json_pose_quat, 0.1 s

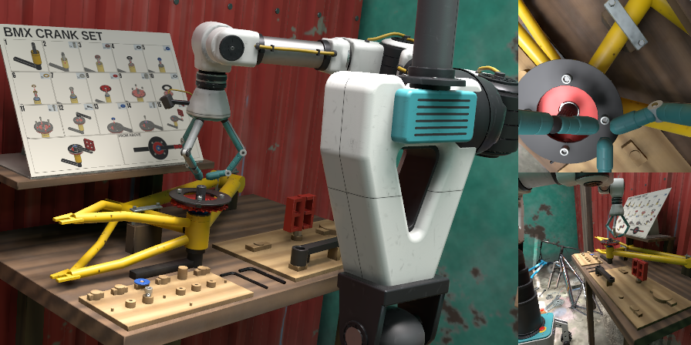R 583 -61 147, 0 0 -100, 50 -87 0, 12, tips 0 -13 167, 11 6 167, -11 6 167. Base. Camera -675 800 531, 76 -61 -22, -60 -79 11
{"arm": {"position": [0.583, -0.061, 0.147], "rotation": [0.002, 0.967, 0.256, 0.000], "gripper": 0.012, "thumb": [0.000, -0.013, 0.167], "index": [0.011, 0.006, 0.167], "middle": [-0.011, 0.006, 0.167]}, "base": [0.000, 0.000, 0.000]}

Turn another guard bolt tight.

{"arm": {"position": [0.582, -0.054, 0.148], "rotation": [0.001, 0.878, 0.479, 0.000], "thumb": [0.000, -0.012, 0.167], "middle": [-0.010, 0.007, 0.167]}}
